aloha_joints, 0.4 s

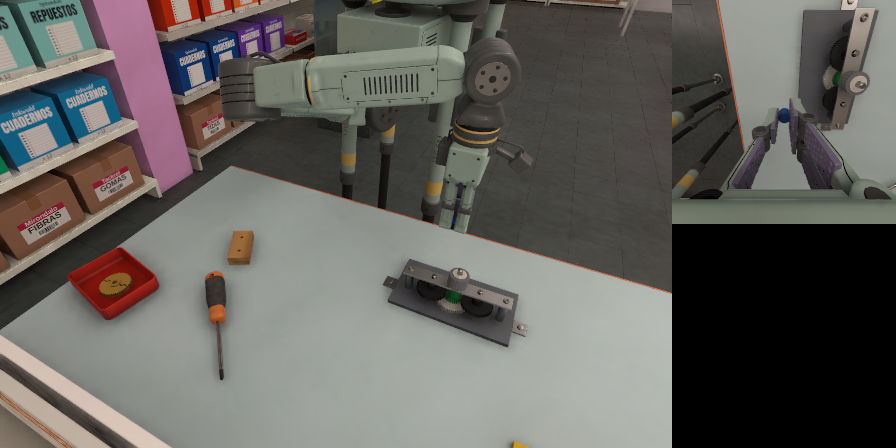R joints 11 108 -69 120 -64 98 16, 451 303 107, 0 0 -100, 99 14 0, 13. Torso joints 598. Base. Camera 1002 440 520, -64 -45 -63, -57 82 0
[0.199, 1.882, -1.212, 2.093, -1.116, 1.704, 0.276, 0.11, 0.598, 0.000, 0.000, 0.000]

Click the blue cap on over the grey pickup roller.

[0.152, 1.897, -1.240, 1.903, -1.147, 1.756, 0.140, 0.00, 0.598, 0.000, 0.000, 0.000]
